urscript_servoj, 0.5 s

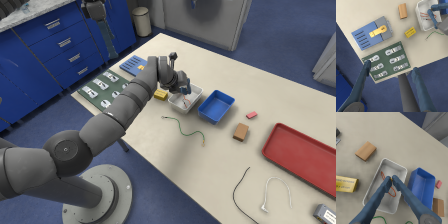R joints 69 -6 -70 43 65 -67 -2, 762 101 72, 51 25 -83, 83 -40 39, 2. L joints 100 53 -86 105 142 -123 97, 502 267 268, 0 0 -100, 0 -100 0, 124. Camera 572 -375 617, 11 58 -81, 95 -29 -8
servoj([1.2084, -0.0967, -1.2138, 0.7540, 1.1422, -1.1736, -0.0429]) # right
rq_move(250) # right
servoj([1.7376, 0.9166, -1.5054, 1.8401, 2.4697, -2.1522, 1.6877]) # left
rq_move(0) # left

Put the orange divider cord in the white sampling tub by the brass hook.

servoj([1.1771, -0.1490, -1.2209, 0.6245, 1.1038, -1.0604, -0.1262]) # right
rq_move(255) # right
